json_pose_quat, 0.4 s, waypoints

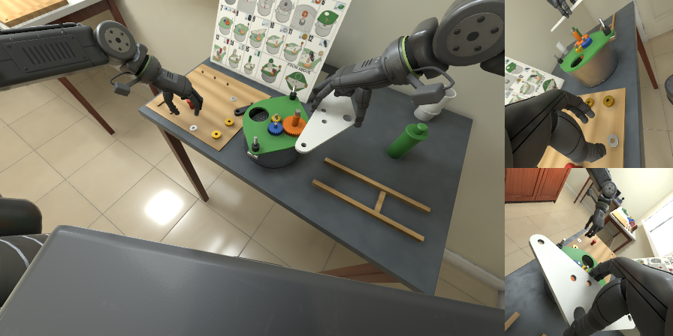R 438 -100 191, -1 -1 -100, 37 93 -1, 76, tips 13 -6 105, 20 83 105, 6 83 105, -9 36 47, -18 35 43. L 495 264 81, 0 0 -100, -27 96 0, 40, tips 12 -14 105, 20 -66 106, 5 -66 105, -8 -34 55, -18 -33 50. Base. Head 10 60. Camera 119 12 487, 49 9 -87, 17 -98 0
{"right": {"position": [0.438, -0.100, 0.191], "rotation": [0.002, -0.187, -0.982, 0.006], "gripper": 0.076, "thumb": [0.013, -0.006, 0.105], "index": [0.020, 0.083, 0.105], "middle": [0.006, 0.083, 0.105], "ring": [-0.009, 0.036, 0.047], "little": [-0.018, 0.035, 0.043]}, "left": {"position": [0.495, 0.264, 0.081], "rotation": [0.001, 0.137, -0.991, -0.002], "gripper": 0.040, "thumb": [0.012, -0.014, 0.105], "index": [0.020, -0.066, 0.106], "middle": [0.005, -0.066, 0.105], "ring": [-0.008, -0.034, 0.055], "little": [-0.018, -0.033, 0.050]}, "base": [0.000, 0.000, 0.000], "head": [0.176, 1.047]}

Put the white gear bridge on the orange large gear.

{"right": {"position": [0.481, -0.009, 0.191], "rotation": [-0.002, -0.196, -0.981, 0.000], "gripper": 0.062, "thumb": [0.013, 0.007, 0.107], "index": [0.019, 0.076, 0.107], "middle": [0.006, 0.079, 0.106], "ring": [-0.008, 0.035, 0.048], "little": [-0.018, 0.034, 0.044]}, "left": {"rotation": [-0.002, 0.136, -0.991, -0.003], "thumb": [0.012, -0.013, 0.105], "little": [-0.017, -0.033, 0.049]}}
